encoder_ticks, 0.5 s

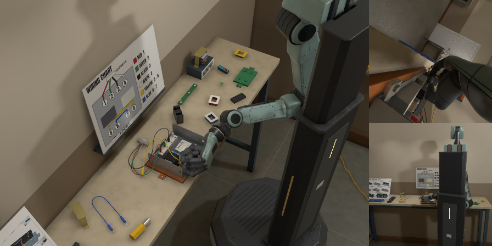R joints -70 -23 121 44 -33 -133, 178 448 55, 55 80 -25, -83 54 -13, 0, tips 22 46 128, 30 67 132, 8 54 76, -14 51 68. Torso joints 660. Base. Camera -658 1197 1472, 50 -47 -73, -68 -74 0
1251,1785,3429,2549,1668,537,0,22,46,128,30,67,132,8,54,76,-14,51,68,660,0,0,2048

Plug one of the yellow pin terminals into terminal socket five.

1295,1781,3413,2693,1653,474,0,25,49,126,26,59,128,8,54,75,-14,51,68,660,0,0,2047
